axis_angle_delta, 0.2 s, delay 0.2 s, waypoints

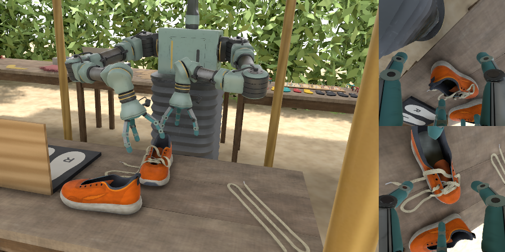R 505 -58 127, 0 34 -94, 75 62 23, 127, tips 0 -71 148, 62 36 147, -62 36 147. L 331 27 128, 6 -6 -100, 22 97 -4, 142, tips 0 82 147, 71 -41 147, -71 -41 147. Base. Camera 1478 313 535, -93 -19 -32, -22 97 5

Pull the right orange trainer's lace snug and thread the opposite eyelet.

right position: 0.0 -0.1 0.0; rotation: -0.16 -0.99 -0.06 0.1; gripper: 14.2; thumb: 0.0 -0.8 0.0; index: 0.9 0.5 -0.1; middle: -0.9 0.5 -0.1
left position: 0.1 0.0 -0.1; thumb: 0.0 0.0 0.0; index: 0.0 0.0 0.0; middle: 0.0 0.0 0.0
base: 0.0 0.0 0.0
